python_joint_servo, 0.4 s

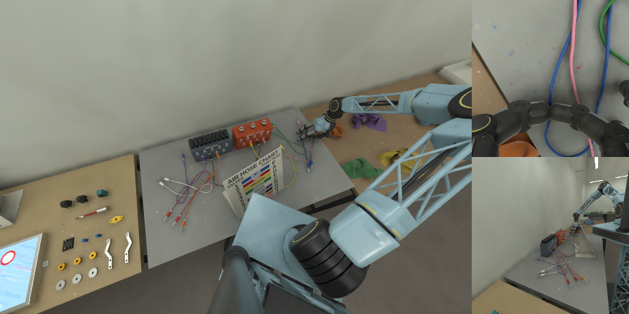R joints 31 59 42 98 -49 44 -74, 742 1 16, -3 6 -100, -31 95 7, 0, tips 0 -11 159, 30 95 176, 0 7 161, -30 95 176. Torso joints 585. Camera -1 229 866, 42 19 -89, 40 -92 0
arm.servo_j([0.533, 1.038, 0.729, 1.711, -0.850, 0.773, -1.289])
arm.gripper.move(0.000)
arm.move_thumb(0.000, -0.011, 0.159)
arm.move_index(0.030, 0.095, 0.176)
arm.move_middle(0.000, 0.007, 0.161)
arm.move_ring(-0.030, 0.095, 0.176)
torso.move(0.585)

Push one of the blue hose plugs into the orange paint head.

arm.servo_j([0.428, 1.085, 0.734, 1.555, -0.829, 0.857, -1.307])
arm.move_thumb(0.000, -0.004, 0.154)
arm.move_middle(0.000, -0.005, 0.154)
